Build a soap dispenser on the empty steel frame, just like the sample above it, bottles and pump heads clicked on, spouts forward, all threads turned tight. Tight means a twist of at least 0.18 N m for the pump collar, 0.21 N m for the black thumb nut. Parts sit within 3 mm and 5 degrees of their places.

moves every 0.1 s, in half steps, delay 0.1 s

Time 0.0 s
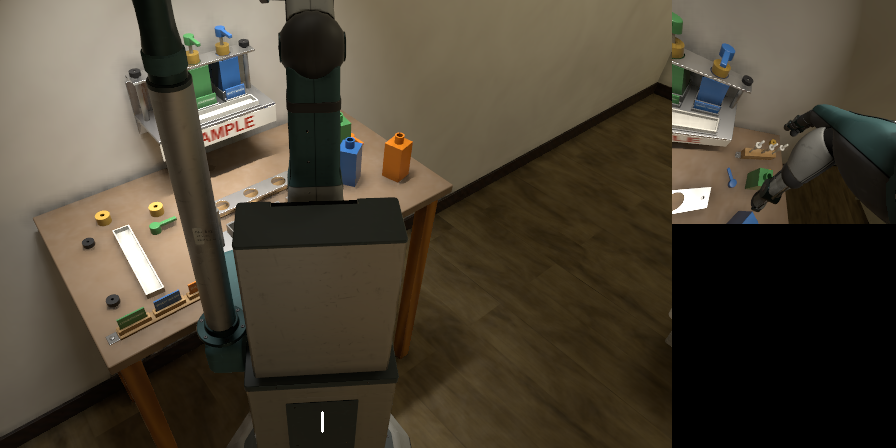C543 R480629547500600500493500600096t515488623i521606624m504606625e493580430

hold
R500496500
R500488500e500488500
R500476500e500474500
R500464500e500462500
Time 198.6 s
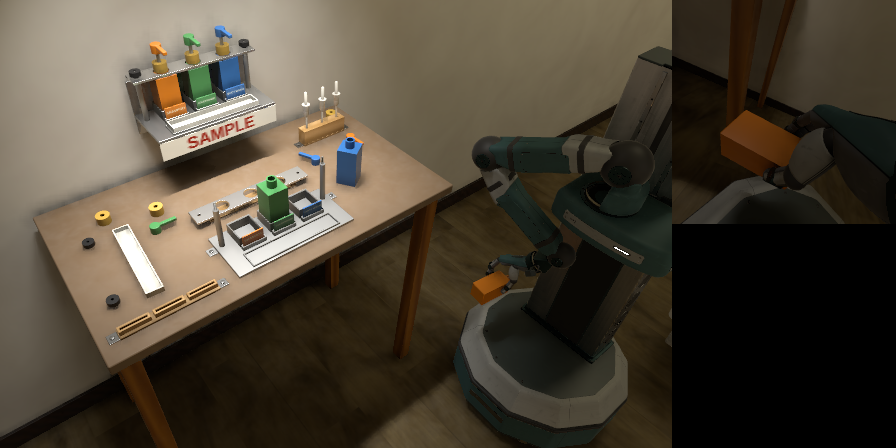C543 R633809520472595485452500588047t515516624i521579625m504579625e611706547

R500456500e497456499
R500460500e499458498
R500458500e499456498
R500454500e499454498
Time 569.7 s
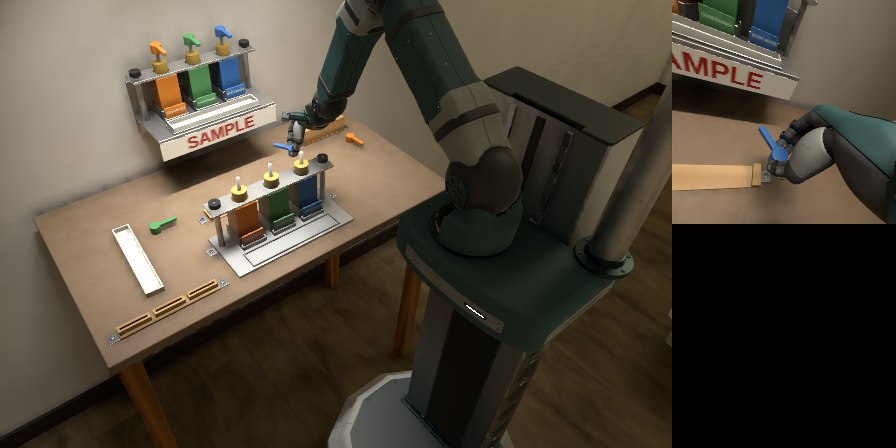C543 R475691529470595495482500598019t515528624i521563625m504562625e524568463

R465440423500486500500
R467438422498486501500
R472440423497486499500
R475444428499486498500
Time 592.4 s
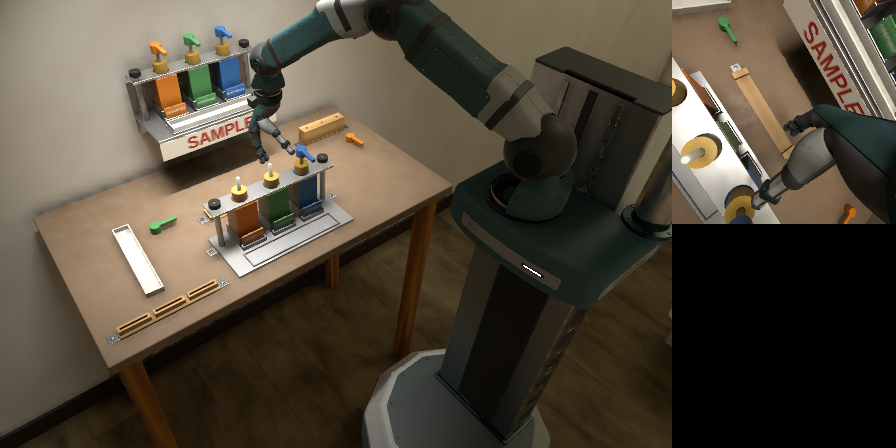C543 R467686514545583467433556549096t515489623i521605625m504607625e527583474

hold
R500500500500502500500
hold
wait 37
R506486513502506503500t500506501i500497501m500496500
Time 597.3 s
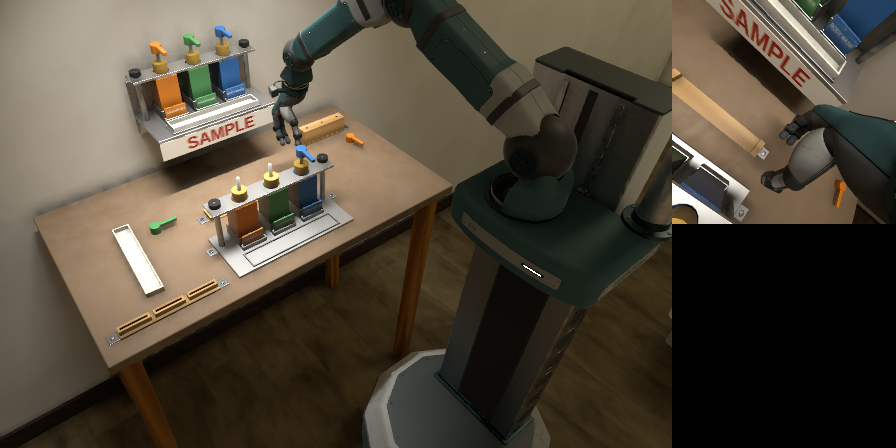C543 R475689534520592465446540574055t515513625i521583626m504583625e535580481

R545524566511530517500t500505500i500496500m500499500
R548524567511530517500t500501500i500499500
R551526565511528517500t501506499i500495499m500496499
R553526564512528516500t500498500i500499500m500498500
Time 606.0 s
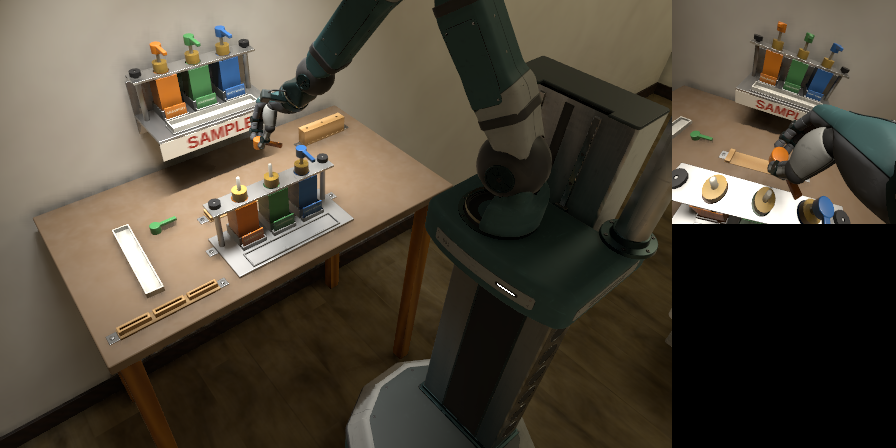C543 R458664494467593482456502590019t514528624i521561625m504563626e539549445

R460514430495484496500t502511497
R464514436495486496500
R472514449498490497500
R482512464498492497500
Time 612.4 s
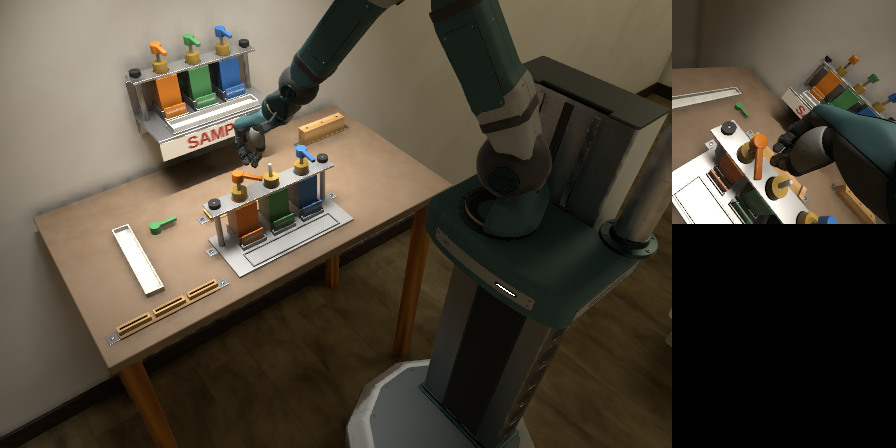C543 R457667481494600493420499561003t515538624i521556626m504556625e536549440

R506500501504492495500
R506500501504492495500
R505500504505494497500
R507500503505494497500
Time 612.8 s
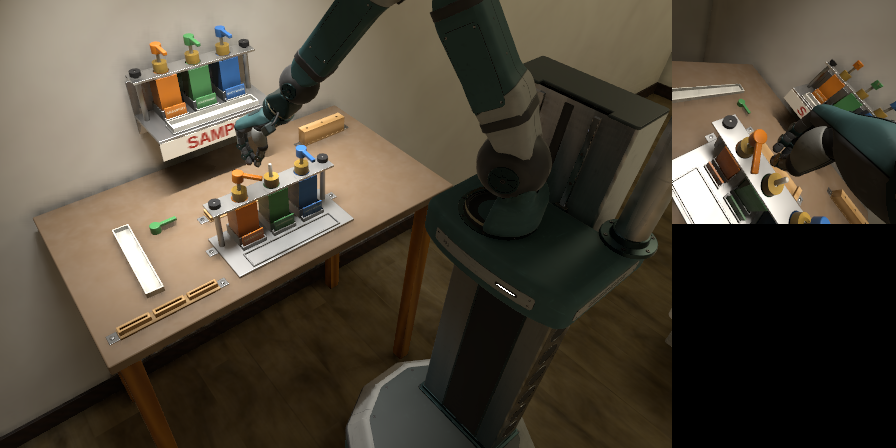C543 R458667481497600496417500556003t515538624i521556626m504556625e536549440

R506502501505492497500
R506512501505494497500
R504522500502496496500
R503526486501496497500
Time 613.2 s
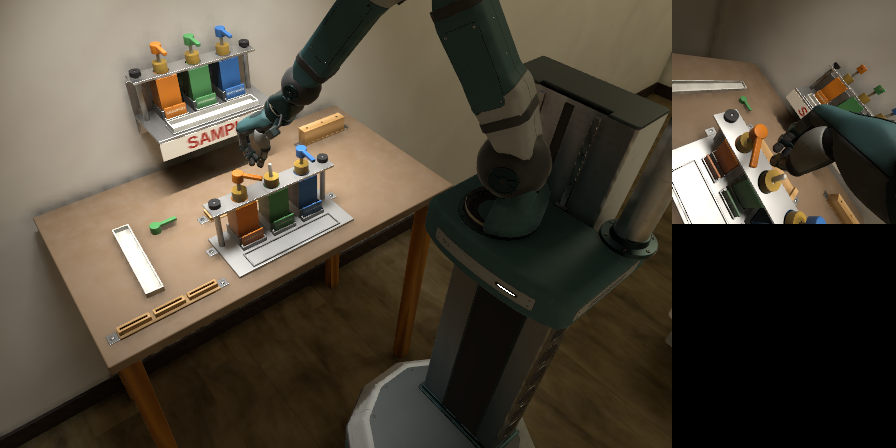C543 R460669482499600500414500552003t515538624i521556626m504556625e536549441

R501522471500494500500
R500512460500492500500
R501504457500490500500
R499500465500492500500
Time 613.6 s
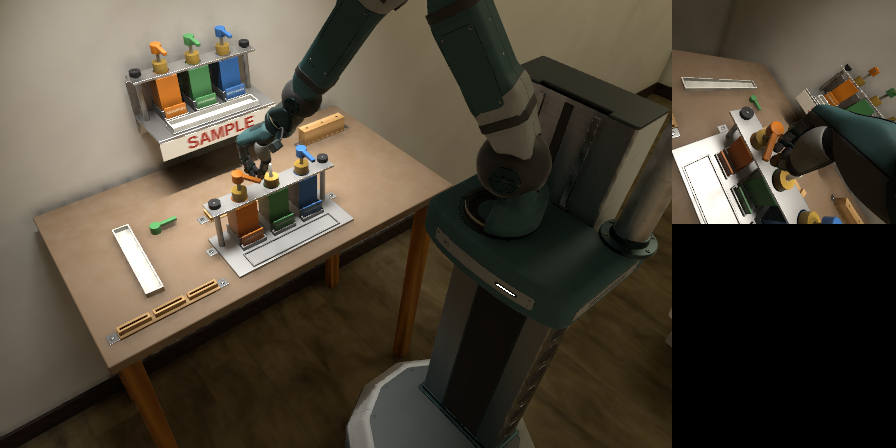C543 R460672475500600500412500547003t515538624i521556626m504556625e534550440

R497498476
R497500488500498500500
R500498496
R503482501
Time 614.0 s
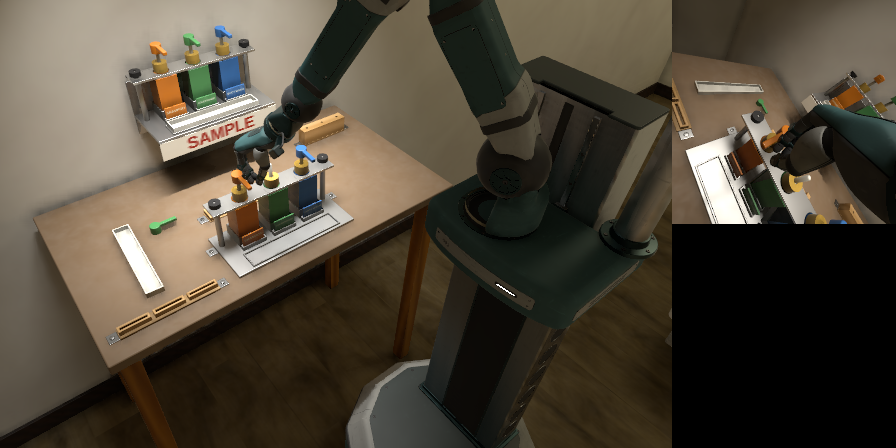C543 R460672471500600500411500545003t515538624i521556626m504556625e534549438

R502468506500502500500
R480474510
R456488514500500500500
R446498516500498500500
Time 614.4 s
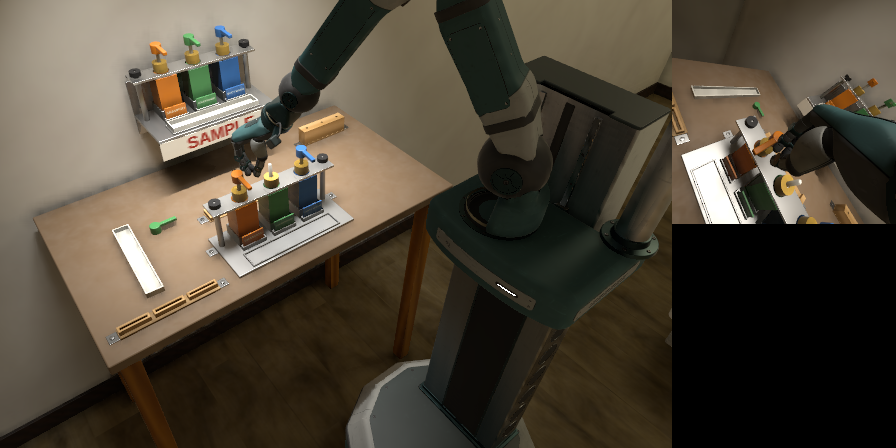C543 R457667473500600500411500545003t515538624i521556626m504556625e536548437

R452504514500498500500
R474508507
R489512502
hold
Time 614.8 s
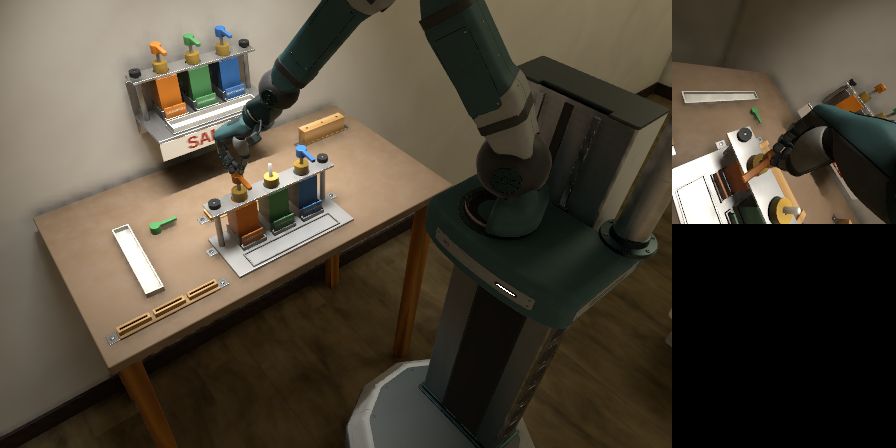C543 R449669475500600500410500544003t515538624i521556626m504556625e531552439

R500506500
Ri500501500
hold
Ri500502500
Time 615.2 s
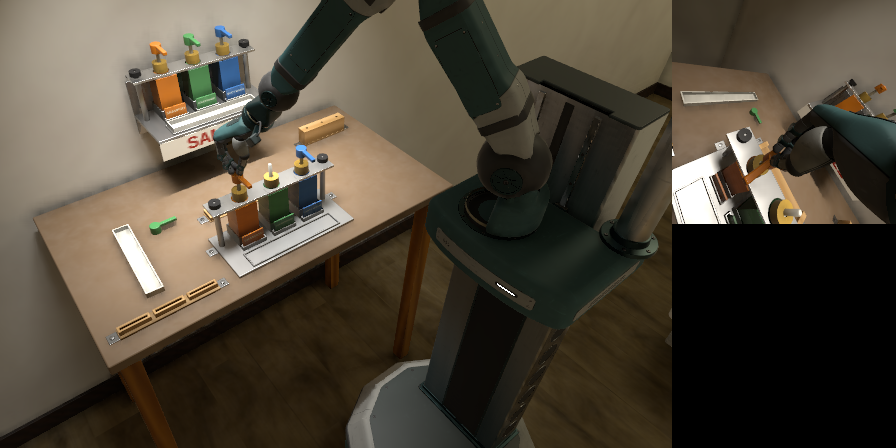C543 R449669475500600500410500544003t515537624i521555625m504555625e530552440

Rm500502501
hold
Ri500502501
hold
hold
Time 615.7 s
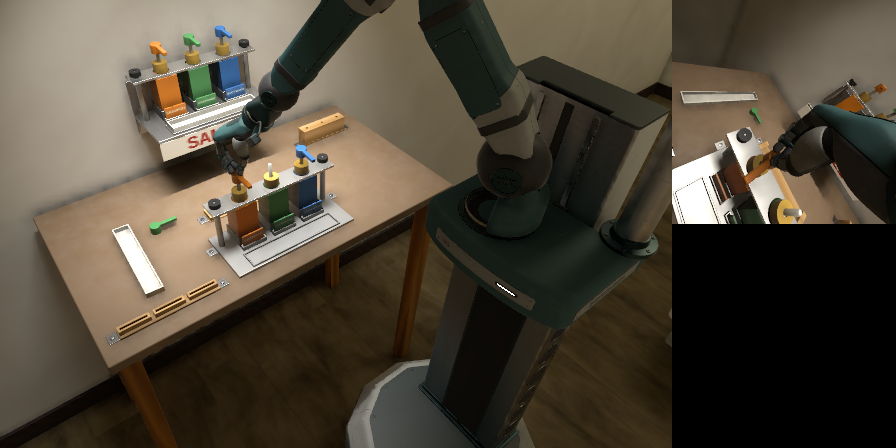C543 R449669475500600500410500544003t515537624i521556625m504555625e530552440

R502512499i501502501m500503501
R502518499i501503501
R502522499
R502526499
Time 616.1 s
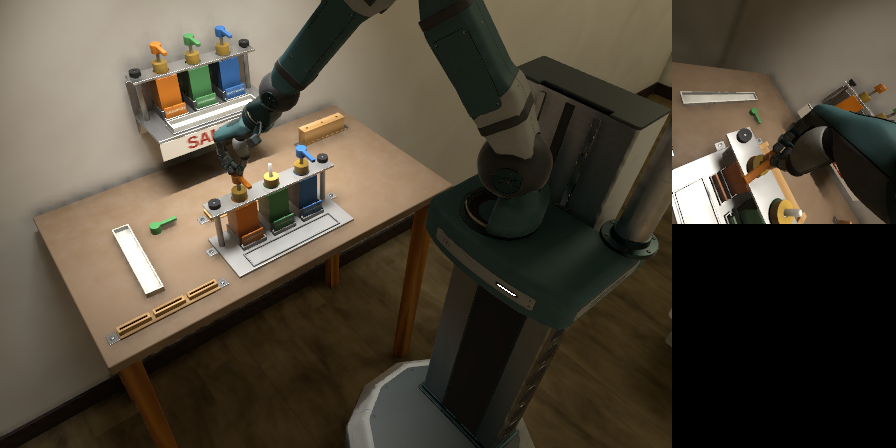C543 R449669475499600500410499544003t515538624i521555625m504556625e530552440

hold
Rm500503502
R500516500
R500508500t499500500
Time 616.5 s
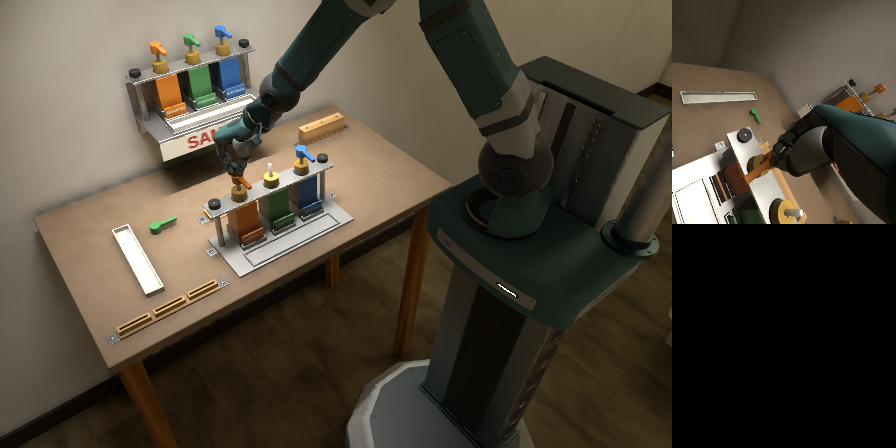C543 R449669475499600500410499544003t516538624i521555625m504556625e530552440

R500500500i500504501
R502494499
R502494499
Ri500498500m500499500
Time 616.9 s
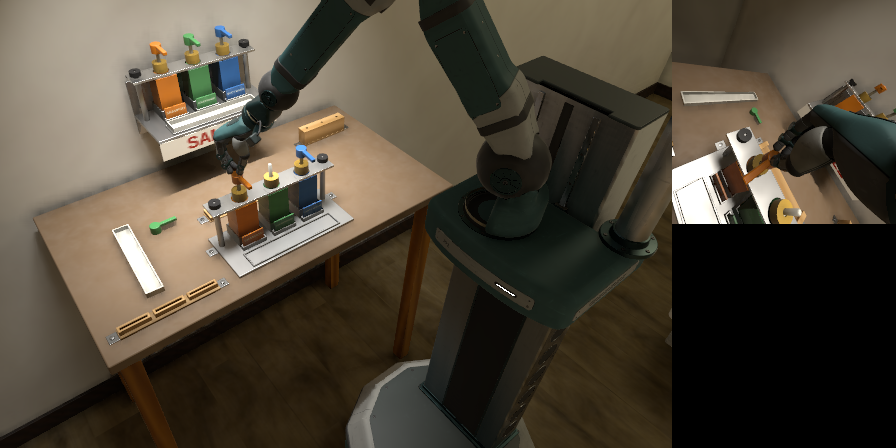C543 R449668475500600500410500544006t515538624i521559626m504558626e531552439

R500498500i500497499m500498499
hold
R500500500502498499500t500494500i500505499m500505499
R499500498506490498500t500482500i500518500m500516499
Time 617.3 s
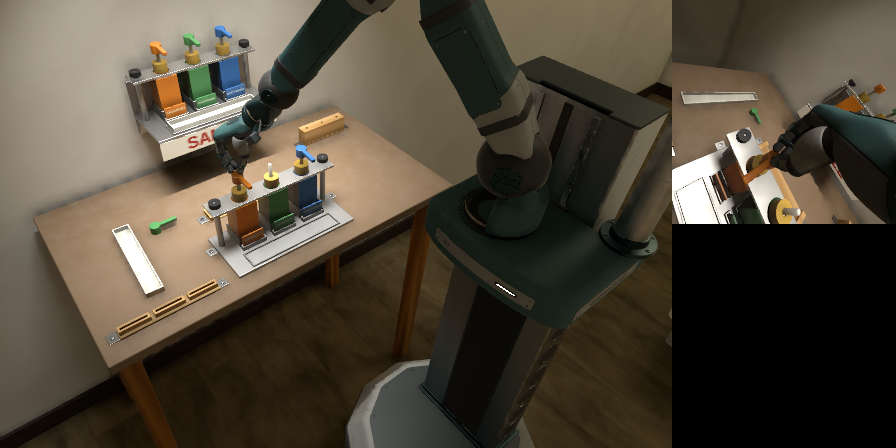C543 R449668475500600500410500544004t515537624i521556625m504557626e531552439

R499500498512484497500t501481500i500519500m500516500
R499504498516478495500m500514500
R499510498516476495500
R498522497513480494500
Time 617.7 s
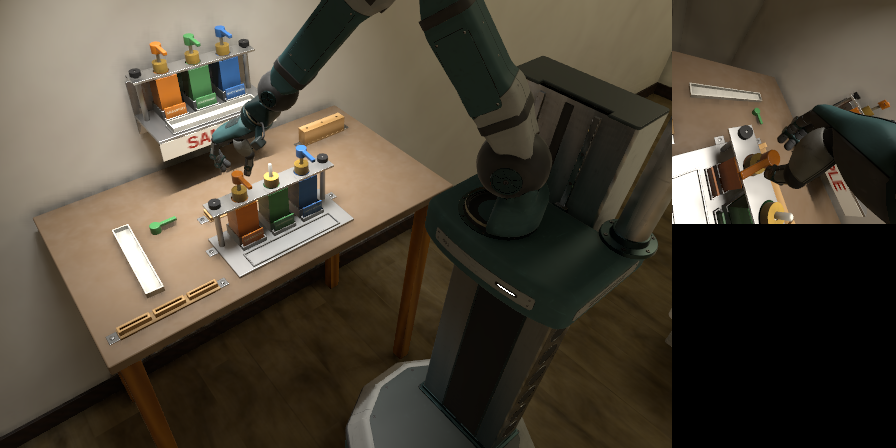C543 R449669476502600509405499532041t515519624i521575625m504574625e531552439

R499530498508488497500t500499500m500501500
R500526500504494500500
R502518499502498499500
R502510499
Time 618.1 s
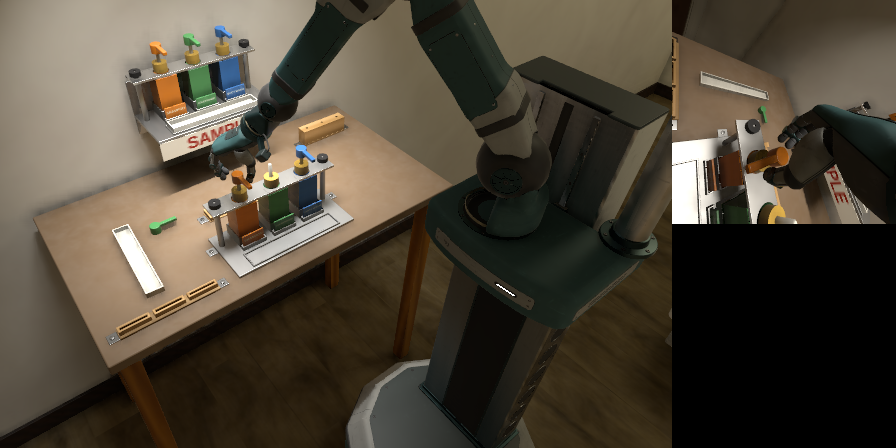C543 R449674476503599515403500524044t515517624i521576625m504576625e527554440

hold
R500502500
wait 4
Rt500505500i500496500m500495500
hold
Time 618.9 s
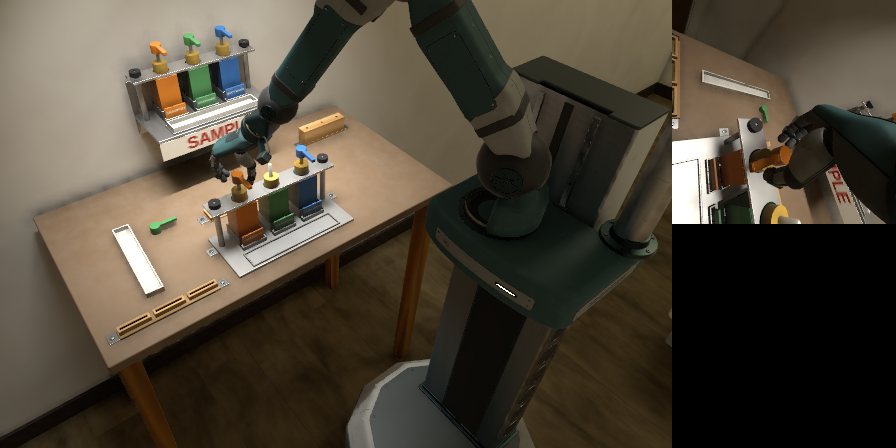C543 R449675475504599515403500524044t515518624i521576625m504576625e527555440

Rt500505500i500496500m500495500
Rt500504500i500496500m500495500
Rt500504500i500496500m500495500
Rt500504500i500496500m500495500
